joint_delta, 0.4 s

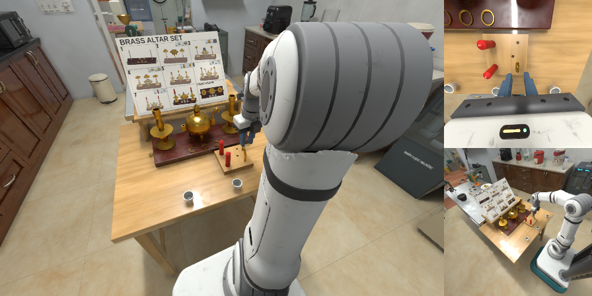R joints 25 0 118 2 60 -29, 419 -161 120, 5 1 -100, 6 -100 0, 25. Torso joints 273. Base. Head -23 43. Camera 0 118 550, 67 -29 -68, -39 -92 0

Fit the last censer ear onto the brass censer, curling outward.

R487512492479518576500 B500500500
